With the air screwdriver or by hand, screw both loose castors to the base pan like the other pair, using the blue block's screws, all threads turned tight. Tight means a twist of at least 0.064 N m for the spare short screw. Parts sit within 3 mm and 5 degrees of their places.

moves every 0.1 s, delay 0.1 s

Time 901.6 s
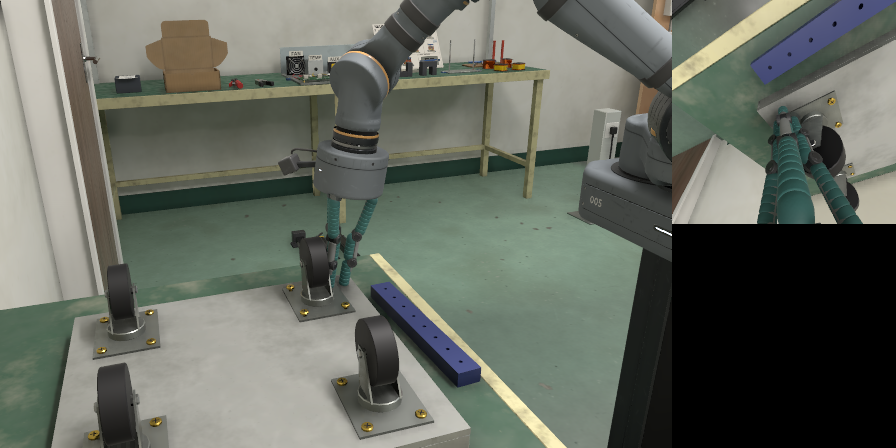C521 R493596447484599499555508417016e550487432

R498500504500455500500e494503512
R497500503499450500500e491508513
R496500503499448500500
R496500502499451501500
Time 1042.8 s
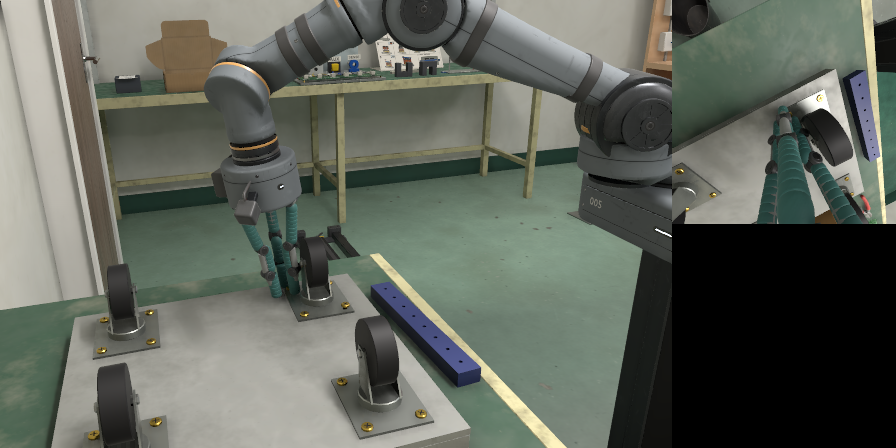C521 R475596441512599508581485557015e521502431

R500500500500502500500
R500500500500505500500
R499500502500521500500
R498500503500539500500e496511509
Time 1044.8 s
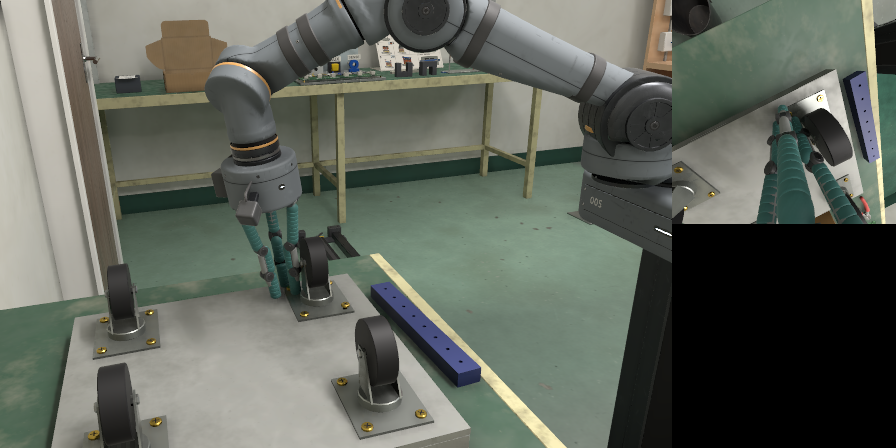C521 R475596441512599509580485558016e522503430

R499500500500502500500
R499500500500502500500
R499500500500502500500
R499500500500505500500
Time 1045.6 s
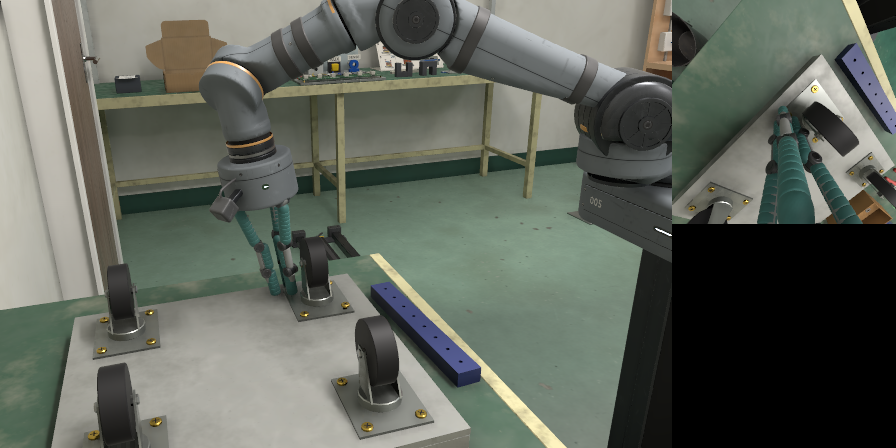C521 R475596442515599503597484520014e520505433

R500500504501547501500
R500500504501544500500
R500500502501528500500
R500500501501510500510
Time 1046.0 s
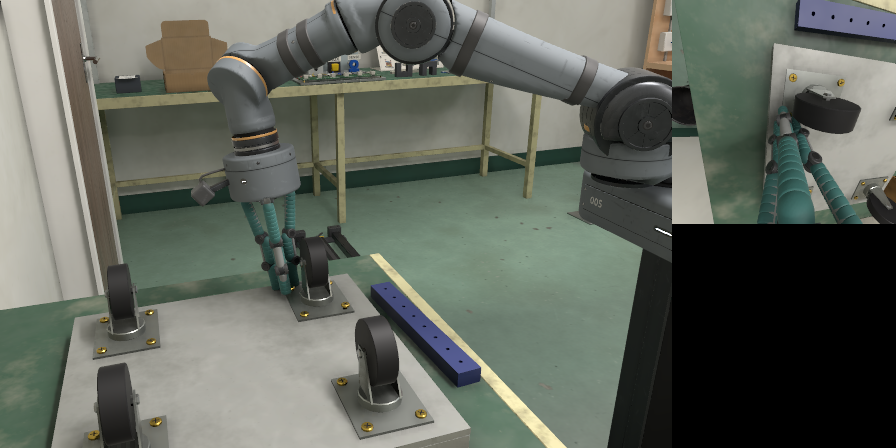C521 R475596444513599493589485457014e520507437

R500500500501501500505
hold
hold
hold
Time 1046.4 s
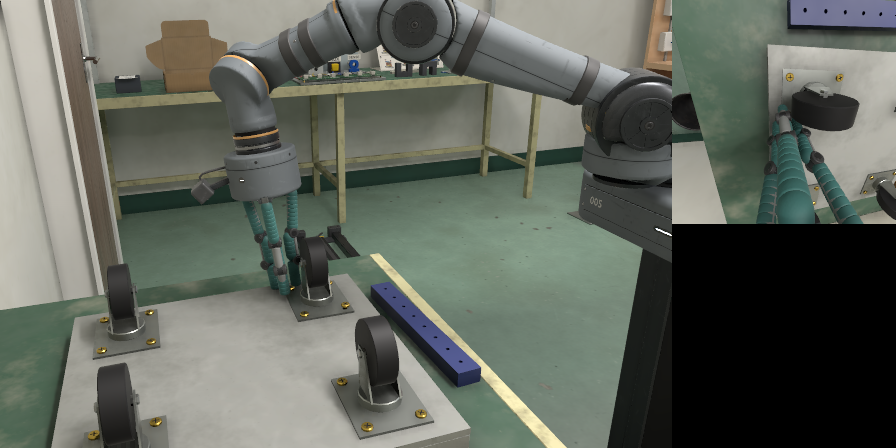C521 R475596444513599493587485454020e521507438

hold
R499500499500479500500
R498500497500459500500e496502491
R498500495500452500500
R501500495500451500500
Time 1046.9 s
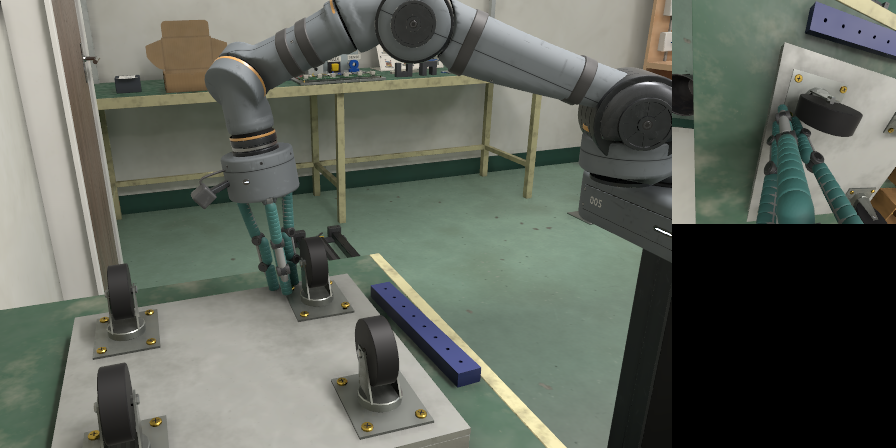C521 R474596443514599498597486482020e520507436

R502500496500451500500
R502500497499455500500
R501500497499472500500
R501501499500491500480
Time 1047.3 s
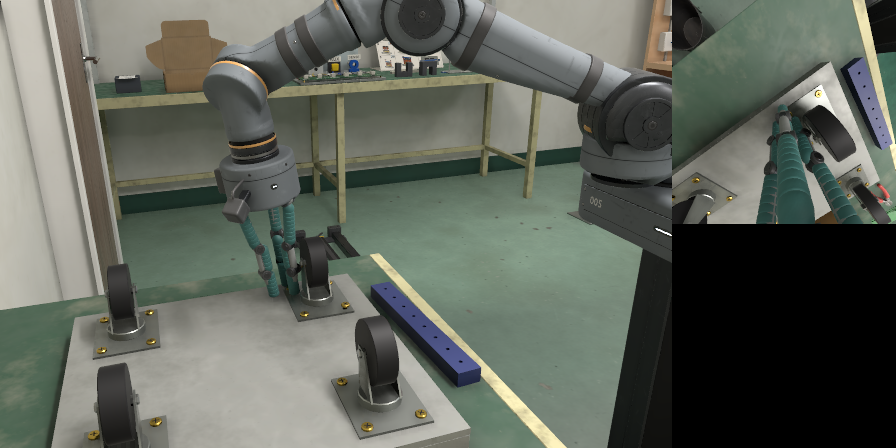C521 R475596441512599507585486551020e521503431

hold
R500501501500502500500
hold
R500500500500502500500
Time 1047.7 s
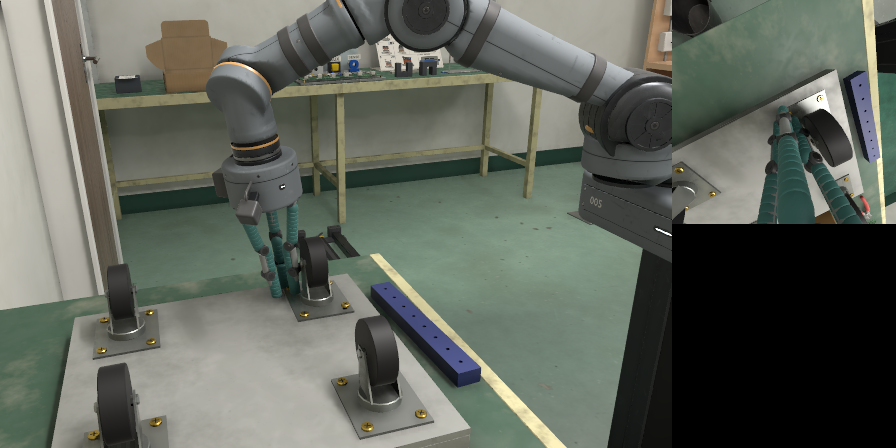C521 R475596441511599508581486558015e522503430

R500500500500502500500
R499500500500505500500
R499500502500521500500
R498500503500539500500
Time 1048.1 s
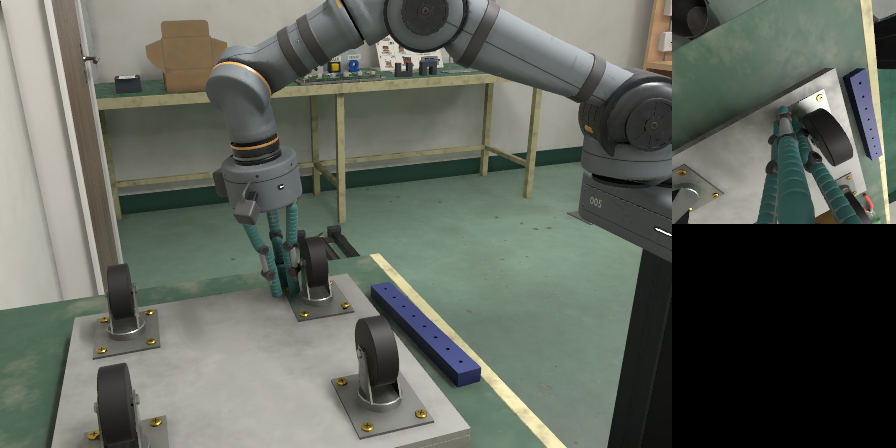C521 R475596441512599508583486554014e521503431

R499500504500547500500
R499500504500547500500
R500500504501547500500
R501500504501544500500
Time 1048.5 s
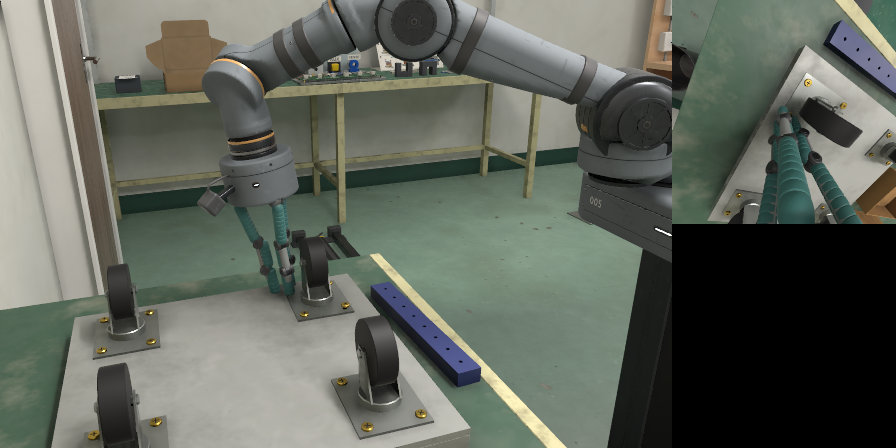C521 R475596443515599498599485494014e520506435

R500500502501527500500
R500500501501506500510
R499500499501484500505e499501495
R498499498500466500500
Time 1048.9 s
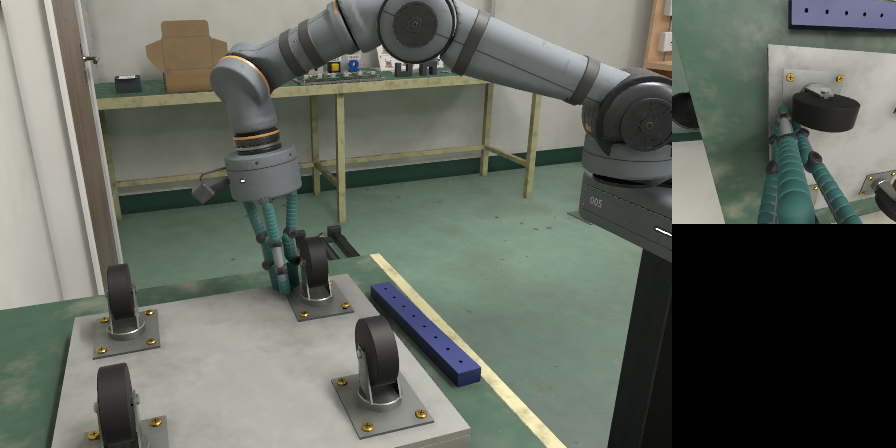C521 R475596444513599493588486455015e521507437

R499500495500455500500
R500500495500449500500
R502500495500447500500
R502500496500451500500
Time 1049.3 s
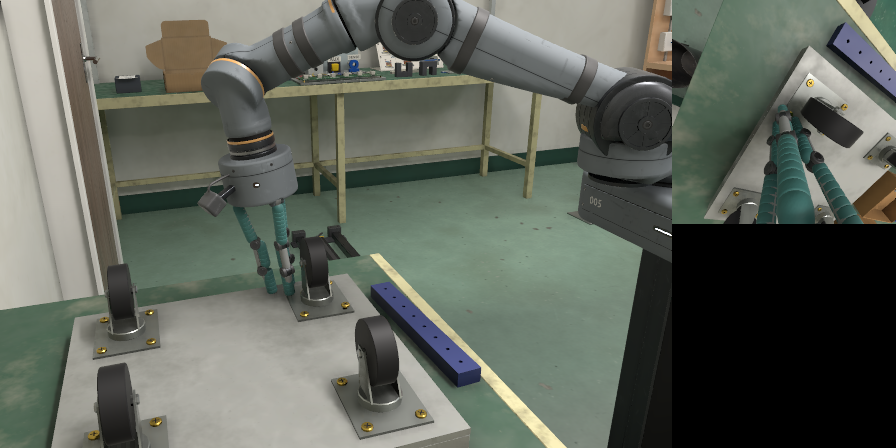C521 R474596442514599502598486516020e520505434

R502500497500471500500
R501501499500491500480
hold
R500501501500502500500
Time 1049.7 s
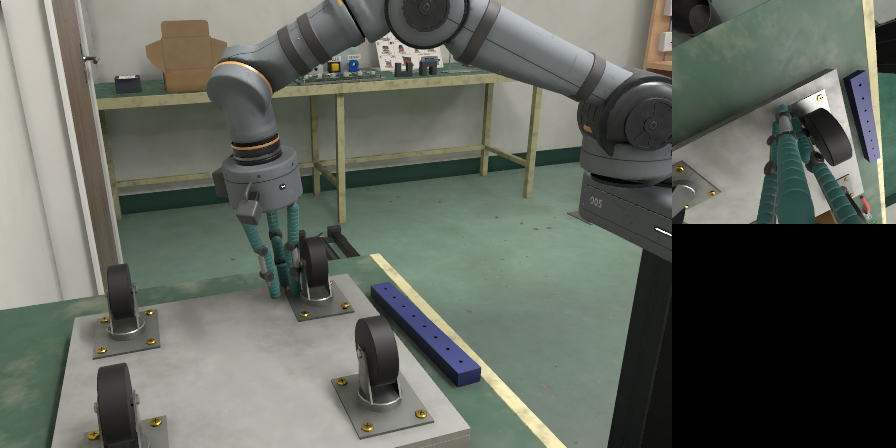C521 R475596441511599509580486558019e522502430

hold
R500500500500502500500
hold
R500500500500505500500
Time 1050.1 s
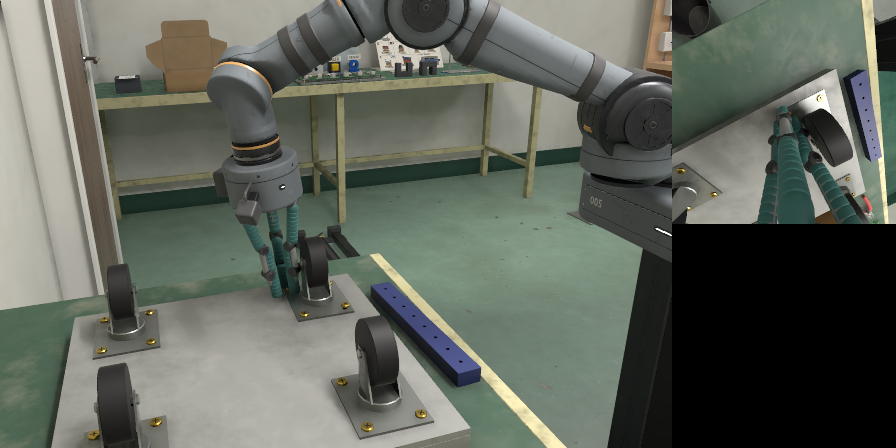C521 R475596441511599508581486556015e522502430

R499500502500521500500e497509504
R498500503500539500500
R499500504500546500500
R499500504500547500500
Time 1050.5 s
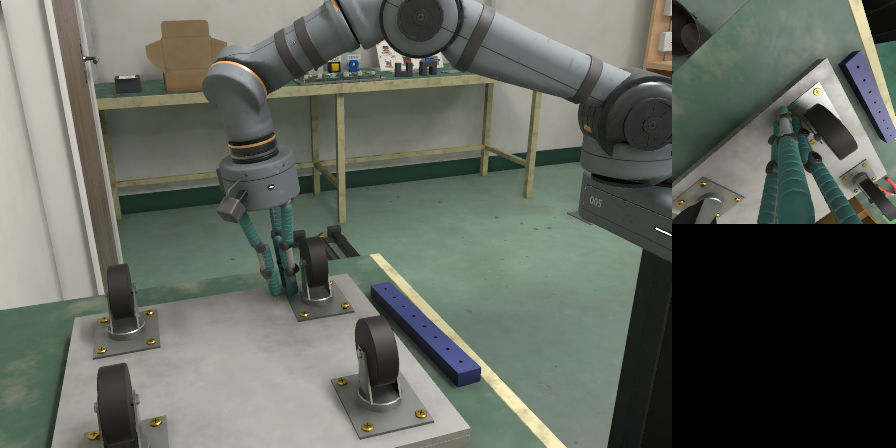C521 R475596442514599504595486529014e520505432

R500500504501547500500
R501500504501544500500
R500500502501528500500
R500500501501510500510
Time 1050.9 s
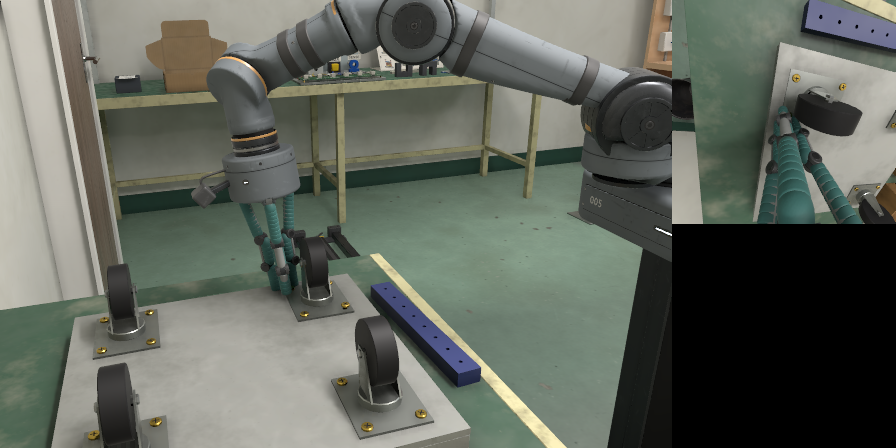C521 R475596443513599494591486462014e521507437

R500500500500501500505
R500500500500500500500
hold
hold
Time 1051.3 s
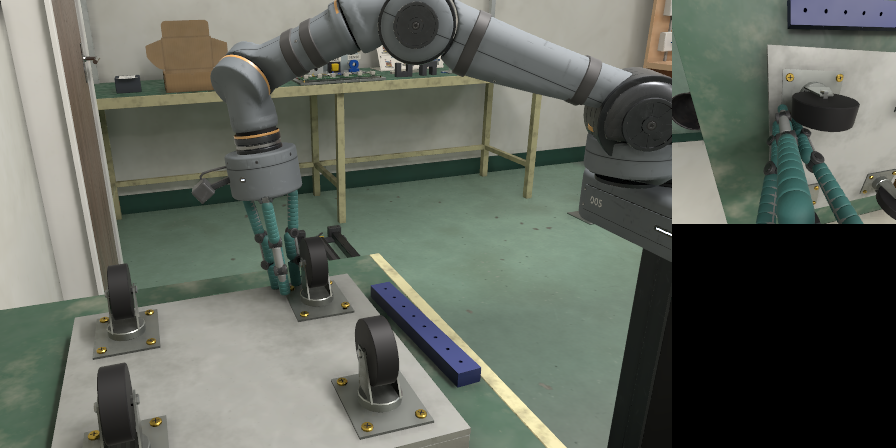C521 R475596444512599493587486453019e521507437

hold
R499500498500479500500
R498500497500458501500
R499501496500451501500
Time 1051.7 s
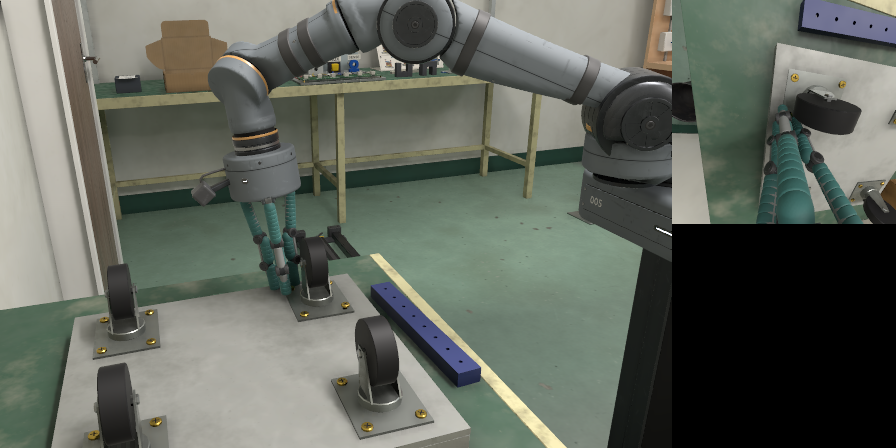C521 R474596443513599496595486473020e521507437

R501500496500451500500
R502500495500451500500e504495487
R502500496500455500500
R502500497500473500500
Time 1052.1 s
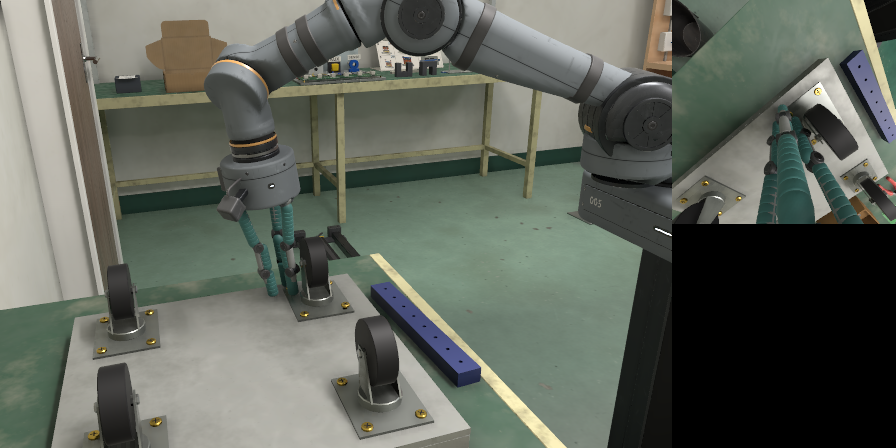C521 R475596441512599506589487545020e521504432

R500501500500491500480
R499501501500500500500
R500501501
R500500501500502500500
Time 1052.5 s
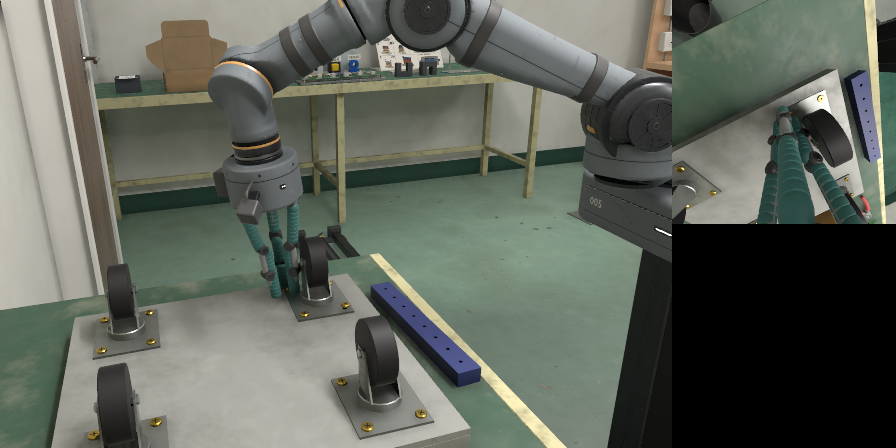C521 R475596441511599508581487558016e522503430

R500500500500502500500
R500500500500502500500
R500500501500505500500
R499500502500521500500
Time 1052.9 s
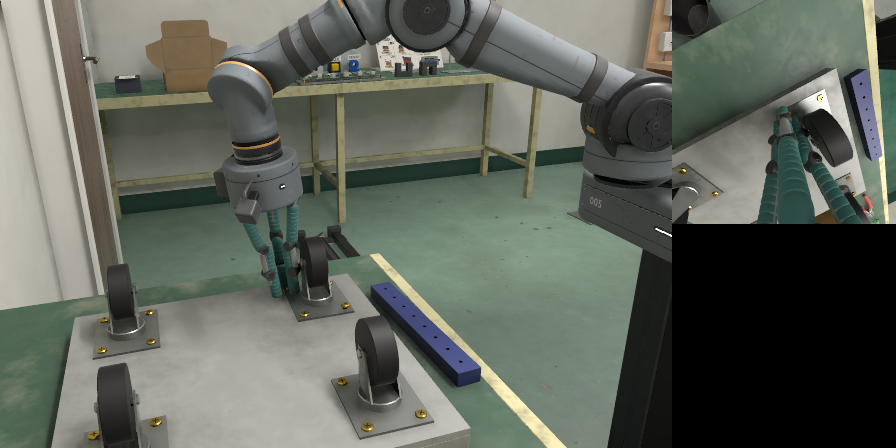C521 R475596441511599507582487556014e522503430

R499500503500538500500
R499500504500546500500
R500500504501548500500
R500500504501548500500
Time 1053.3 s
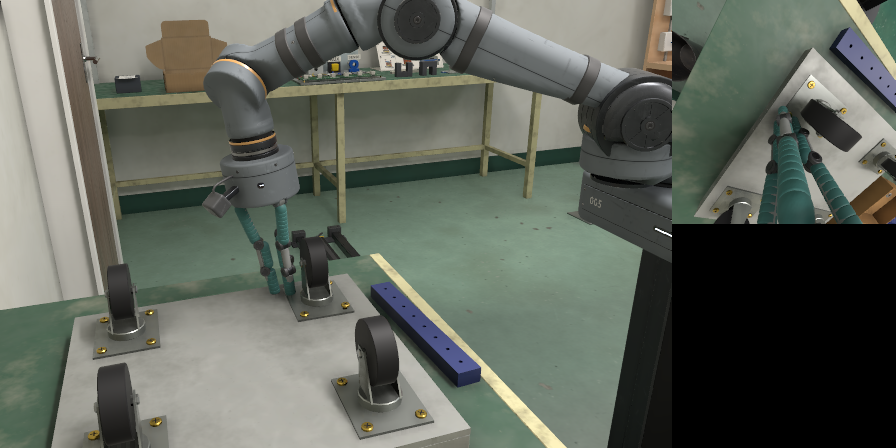C521 R475596442513599500599487503014e521505434

R501500504501544500500
R501500502501527500500
R500500501501507500510
R499500499500484500505
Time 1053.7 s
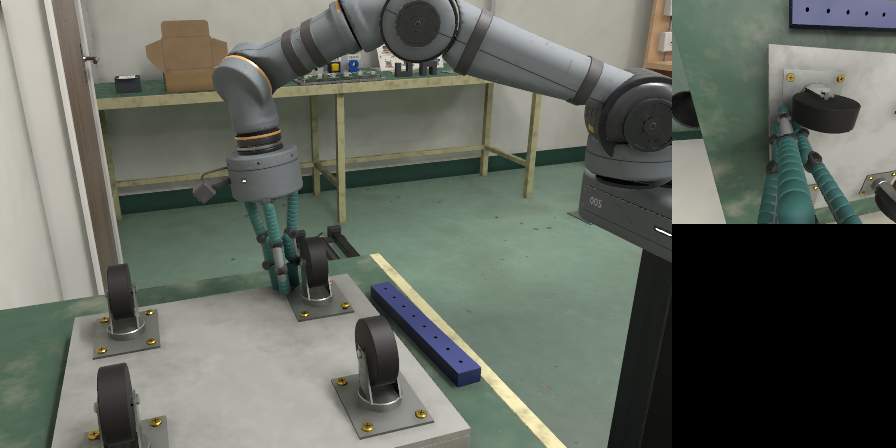C521 R475596444512599494588487454015e522506437

R498500497500465500500
R499500495500454500500e498500489
R500500495500449500500e500497488
R502500495500448500500
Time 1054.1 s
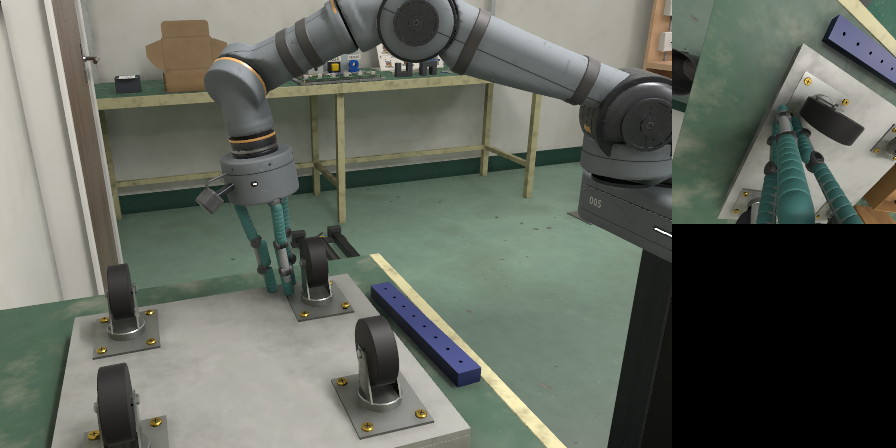C521 R474596442513599501599487506019e521506435

R502500497500452500500
R502500497500470500500
R501501498500490500481
R500501501500500500500
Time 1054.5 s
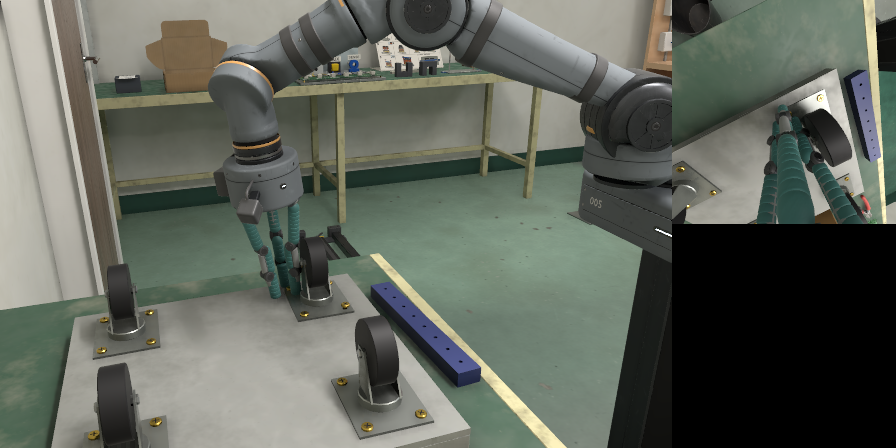C521 R475596441510599508580487558019e522502430

R500500501500502499500
R500500500500502500500
R500500500500502500500
R500500500500502500500
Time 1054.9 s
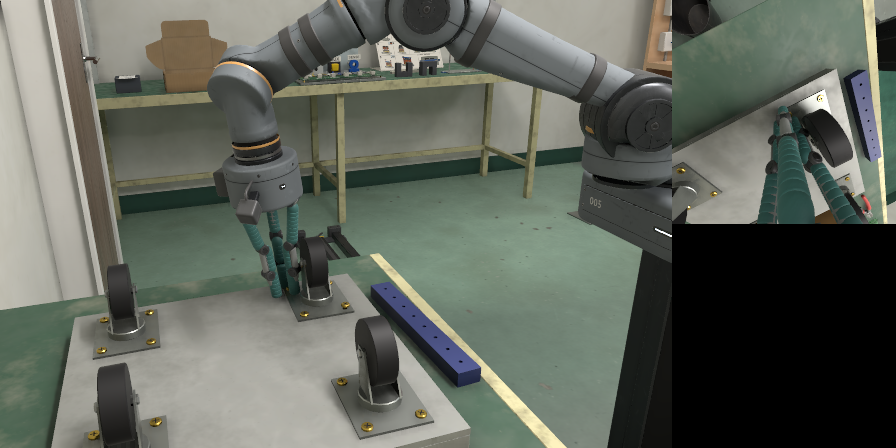C521 R475596441511599508581487557015e522502430

R500500500500505500500
R499500502500521500500
R499500503500539500500
R499500504500546500500
